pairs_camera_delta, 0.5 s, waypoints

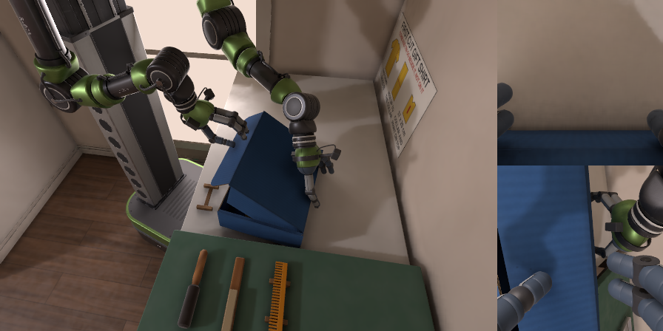R -32 -73 745, 81 48 34, 54 -38 -75, 43, tips 0 -31 145, 12 29 147, -12 29 147. L 208 56 805, 46 68 57, -40 73 -56, 105, tips 0 62 146, 12 -60 147, -12 -60 147. Base. Camera 730, -2 -65 -76

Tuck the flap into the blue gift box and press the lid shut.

R: position x=+7 y=+9 z=+8 rotation rx=+0.6 ry=-0.8 rz=+0.7 grip=+3 thumb thumb_x=+0 thumb_y=-2 thumb_z=+1 index index_x=+0 index_y=+1 index_z=+0 middle middle_x=+0 middle_y=+1 middle_z=+0 | L: position x=+0 y=+0 z=+0 grip=+5 thumb thumb_x=+0 thumb_y=+2 thumb_z=+0 index index_x=+0 index_y=-3 index_z=+0 middle middle_x=+0 middle_y=-3 middle_z=+0 | base forward=+0 left=+0 turn_left=+0.0
